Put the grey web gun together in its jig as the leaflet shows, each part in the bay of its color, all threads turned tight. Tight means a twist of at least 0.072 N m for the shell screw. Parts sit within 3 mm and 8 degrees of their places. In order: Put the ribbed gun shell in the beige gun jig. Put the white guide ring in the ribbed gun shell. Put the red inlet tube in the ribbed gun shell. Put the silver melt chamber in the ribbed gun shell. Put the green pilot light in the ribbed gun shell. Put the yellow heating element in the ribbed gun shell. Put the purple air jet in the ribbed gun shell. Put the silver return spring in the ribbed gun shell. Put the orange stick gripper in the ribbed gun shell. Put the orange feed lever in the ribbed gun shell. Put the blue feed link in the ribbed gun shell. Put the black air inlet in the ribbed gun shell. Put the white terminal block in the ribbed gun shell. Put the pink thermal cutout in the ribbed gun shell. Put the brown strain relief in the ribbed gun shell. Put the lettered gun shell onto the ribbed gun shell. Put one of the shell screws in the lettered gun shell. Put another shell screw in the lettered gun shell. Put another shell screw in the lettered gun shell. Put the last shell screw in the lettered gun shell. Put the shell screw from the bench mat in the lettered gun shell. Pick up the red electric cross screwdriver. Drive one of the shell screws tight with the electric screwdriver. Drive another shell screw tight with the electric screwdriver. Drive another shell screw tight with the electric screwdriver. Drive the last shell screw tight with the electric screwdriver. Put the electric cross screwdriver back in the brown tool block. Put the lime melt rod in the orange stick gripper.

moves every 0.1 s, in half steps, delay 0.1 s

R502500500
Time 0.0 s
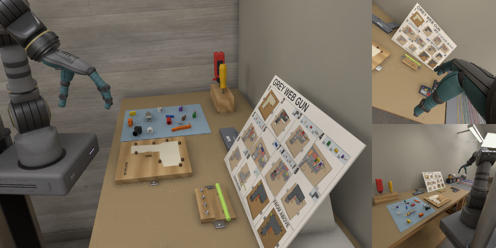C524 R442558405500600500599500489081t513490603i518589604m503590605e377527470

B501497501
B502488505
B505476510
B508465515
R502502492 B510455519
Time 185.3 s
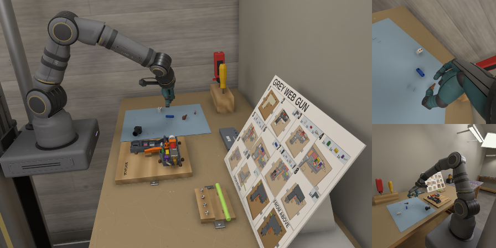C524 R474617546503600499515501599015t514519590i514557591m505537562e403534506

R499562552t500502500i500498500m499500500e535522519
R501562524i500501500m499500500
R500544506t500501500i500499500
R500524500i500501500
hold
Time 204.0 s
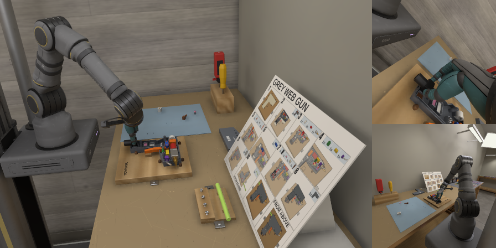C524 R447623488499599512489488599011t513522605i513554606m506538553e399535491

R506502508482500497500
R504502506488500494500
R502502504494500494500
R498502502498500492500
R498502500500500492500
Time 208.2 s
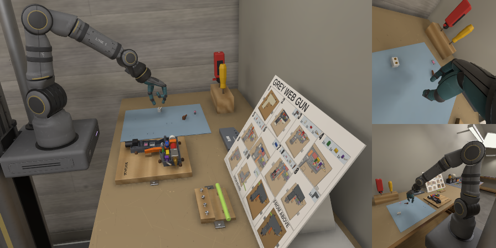C524 R462615554499600498595502530014t513521605i513558606m505537562e379527514

R496508560502542498500
R496510564502544496500
R494518582502554498500
R491530592502560498500e609540535
R492544574502550498500e599544539
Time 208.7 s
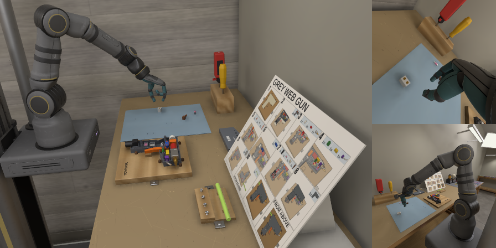C524 R461618568499600499600501498014t513521605i513558606m505537562e390529515

R495550544502532496500
R498538516
hold
hold
hold
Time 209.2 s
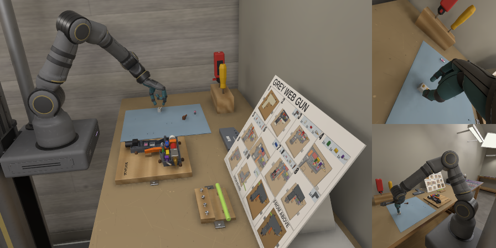C524 R460626576501600500598499480014t513521605i513558606m505537562e404535521

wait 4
R502498496
hold
hold
hold
R500504498
R500520498500498502500
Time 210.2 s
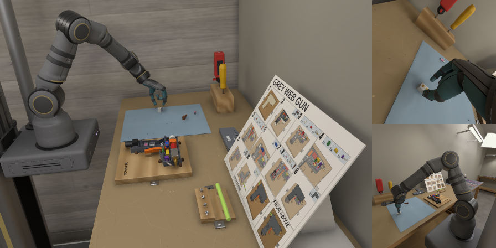C524 R460626576501600500598499480014t513521605i513558606m505537562e404535520

R500538498
R502534498
hold
R500506500
hold
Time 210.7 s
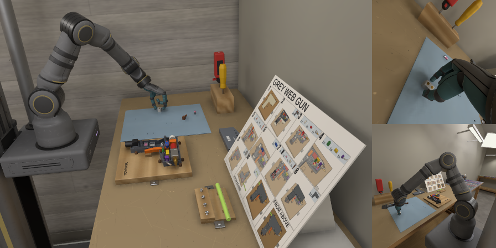C524 R460631576500600500598500481014t513521605i513558606m505537562e406537521

hold
Rt500504500i500497500
Rt500506500i500494500
hold
Rt500505500i500494500
Rt500505500i501494500
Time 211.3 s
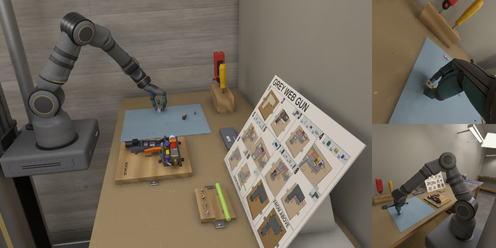C524 R460631576500600500598500481008t513525605i513554606m505537562e406537522

Rt500505500i501494500
Rt500503498i500495498
Rt501507497i501492496m500500497
Rt500508497i501491496
Rt500510497
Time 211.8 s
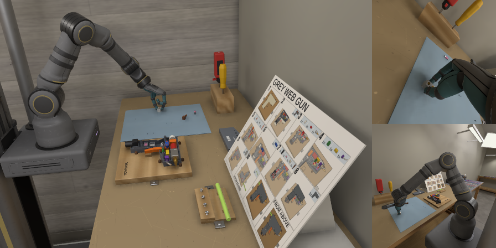C524 R460631576500600500598500481004t513527605i513550606m505537562e406537522

Ri501492498m500500497
Rt501510498
hold
Rm500500497
hold
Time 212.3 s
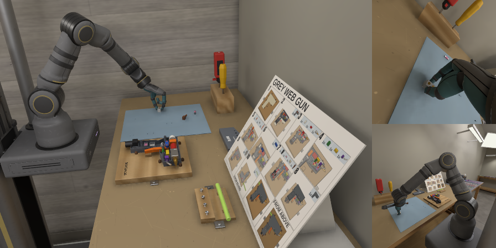C524 R460631576500600500598500481003t512528605i513550606m505537558e406537522

R500482498
R502450498t502508497m500500498
R502422498
R500410498
R500426498t501508498m500501498
